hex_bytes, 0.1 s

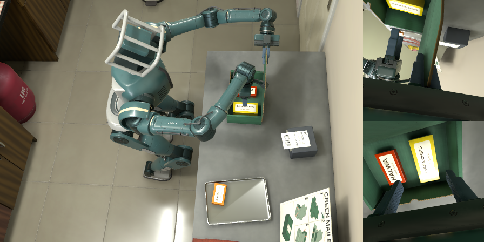R 93 1645 924, 0 100 -1, -13 -1 -99, 77. L 191 1587 1063, -11 47 -87, 99 1 -13, 2. Base. Camera 2591, -11 89 44, 99 12 0

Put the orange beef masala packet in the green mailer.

7E49268078008008004D6800800800800800800FFF800800800
